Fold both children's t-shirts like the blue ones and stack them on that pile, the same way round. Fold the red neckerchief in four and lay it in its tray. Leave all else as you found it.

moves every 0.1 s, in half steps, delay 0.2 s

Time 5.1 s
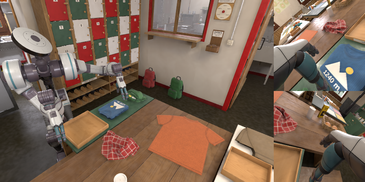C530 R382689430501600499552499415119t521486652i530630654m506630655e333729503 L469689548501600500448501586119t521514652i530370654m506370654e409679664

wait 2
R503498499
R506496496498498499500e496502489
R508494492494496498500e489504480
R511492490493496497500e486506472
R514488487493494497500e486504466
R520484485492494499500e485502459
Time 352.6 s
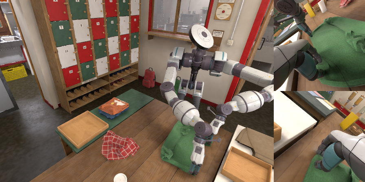C530 R595721390499600497449496414024t521534653i530578655m506579654e569662523 L639722448498600498561503579025t521465653i530420654m506421654e764630490

R498506499t500505500i500494500m500495500 Lt500495500i500505500m500505500
Rt500506500i500494500m500495500 Lt500495500i500505500m500505500
Rt500506500i500494500m500495500 Lt500495500i500505500m500505500
Rt500507500i500494500m500495500 Lt500495500i500505500m500506500
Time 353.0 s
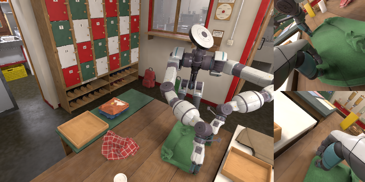C530 R595721390499600497449496414014t521537654i530571655m506573654e569662523 L639722448498600497561503579016t521462653i530425655m506426655e764630490

R499508497t501508499i500493499m500495500 Lt500495500i500506500m500506500
Rt501503499i500494499m500495500 Lt500494500i500506500m500506500
Rm500495500 Lt500494499i500507499m500507499
Rm500495500 L501508498t500494500i500508499m500507499
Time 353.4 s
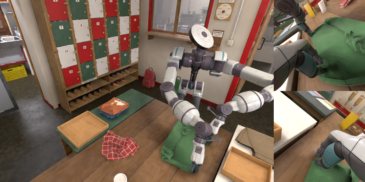C530 R595721390499600497449497414004t521541654i530564655m506567655e569662523 L639722448498600497561504579006t521457654i530429655m506432655e764630490

R498506499t501506499m500500499 Lt500498500i500508499
Rt501510498i500497499m500500499 Lt501495498i500505498m501503498
Rt501513497i499495498m500499499 L503506499t501489497i499508497m501506497
Rm500498499 Lt501486496i499509497m501507497
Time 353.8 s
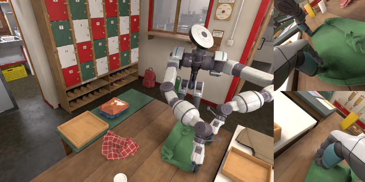C530 R595721390499600497449496414001t521541654i530562655m506563654e569662523 L639721448498600497561504579001t521456655i530434656m505436656e764630490

R499508497i499494498
L501508498
R497506497
hold
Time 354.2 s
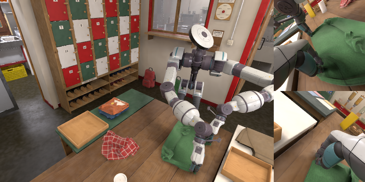C530 R595721390499600497449496414000t521542654i529562655m506563654e569662523 L639721448497600497561504579000t521456654i530434656m506436656e764630490

L502506501
R498508499
hold
R498506499 L501508498
hold
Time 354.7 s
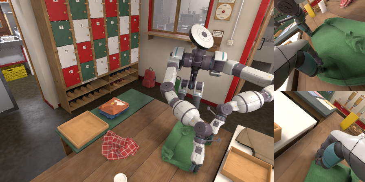C530 R595721389499600497449496414000t521542654i529561654m506563653e569662523 L639721448497600497561504579000t521456654i530434656m506437656e764630490

hold
L503506499
R499508497
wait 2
R498506499
L500508500
hold
R498508499
hold
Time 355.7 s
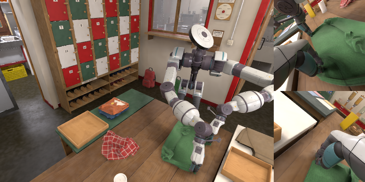C530 R595721389499600497449496414000t521542654i529561654m506563653e569662523 L639721448497600497561504579000t521456654i530434656m506437656e764631490

hold
R496506498499500497500 L500502500499500497500
R496502498498500495500 L499494502498500495500
R494496499495500491500 L494482504495500491500
R492488503490500487500 L488468508494500489500
R489480506487500484500 L482458512491500485500
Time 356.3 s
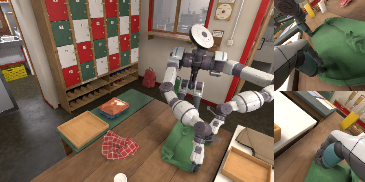C530 R595721389500600496449497414000t521542654i529561654m506563653e568662524 L639721448499600496561503579000t521456654i530434656m506437656e763630490

R487478510486500481500 L478454517490500483500e463468480
R485478509485500478500m500499500 L475452518488500482500e453466478
R481478509486500477500 L472454519488500482500e451462477
R479476508488500477500t502512497 L472456520488500482500
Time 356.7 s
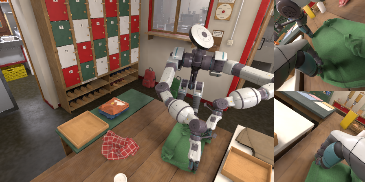C530 R594717390511599488449496414000t521542654i529561655m506563653e559665528 L636713450509599490562502579000t521456654i530434656m506437656e758626487

R479482513487500479500i500494498 L468460523491500481500
R477480512485500478500 L466462524491500481500
R477486514485500478500m500499500 L466466524488500482500
R475490513487500479500e460522537 L465468526488500482500e425466481
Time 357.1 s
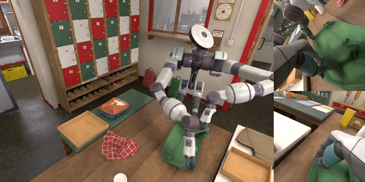C530 R591712392526594479448495415000t521542654i529561655m506562654e548669535 L631704454521596482562501579000t521456654i530434656m506437656e747619482

R477490514487500479500e462520538 L466470524490500483500e421464481
R477494514487500479500m500499499e467524536 L466476523490500483500
R477496512490500483500e473522532 L472482520491500485500
R483498508492500488500 L478488515494500489500
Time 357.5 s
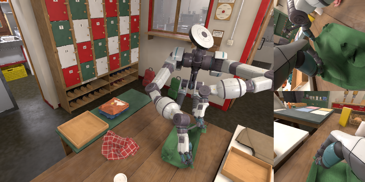C530 R586709394539587470447495415000t521543654i530561655m506562654e540674543 L624696459532591475562500579000t521455654i530434656m506437656e733612478

R492498503494500493500i500493498m500499500 L487494510
R497502501 L496498505499500497500
hold
hold
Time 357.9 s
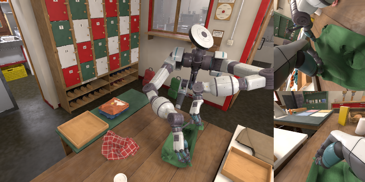C530 R583708396547581465447495415000t521543654i530561655m506562653e536678548 L619694462539587470562499578000t521455654i530434656m506437656e722609476

L499500502
hold
hold
R497500501499500497500 L497502503499500497500
